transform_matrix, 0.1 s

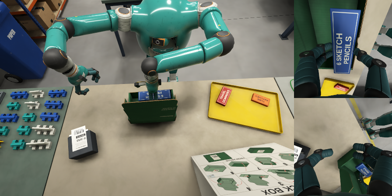R 499 -359 206, -15 9 -98, -83 52 18, 44, tips 0 -31 130, 12 30 131, -12 30 131. L 500 -54 114, -1 1 -100, -100 -9 1, 51, tips 0 35 145, 12 -33 146, -12 -33 146. Base. Camera 862 -14 785, -45 -10 -89, -5 100 -9
right matrix: -0.532 -0.834 -0.149 0.499 -0.847 0.523 0.094 -0.359 -0.001 0.176 -0.984 0.206; gripper: 0.044; thumb: 0.000 -0.031 0.130; index: 0.012 0.030 0.131; middle: -0.012 0.030 0.131
left matrix: 0.086 -0.996 -0.008 0.500 -0.996 -0.086 0.012 -0.054 -0.013 0.007 -1.000 0.114; gripper: 0.051; thumb: 0.000 0.035 0.145; index: 0.012 -0.033 0.146; middle: -0.012 -0.033 0.146
base: 0.000 0.000 0.000

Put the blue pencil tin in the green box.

right matrix: -0.532 -0.834 -0.149 0.499 -0.847 0.523 0.095 -0.359 -0.002 0.177 -0.984 0.206
left matrix: 0.086 -0.996 -0.002 0.531 -0.996 -0.086 0.008 -0.067 -0.008 0.001 -1.000 0.092; gripper: 0.036; thumb: 0.000 0.027 0.144; index: 0.012 -0.026 0.145; middle: -0.012 -0.027 0.145
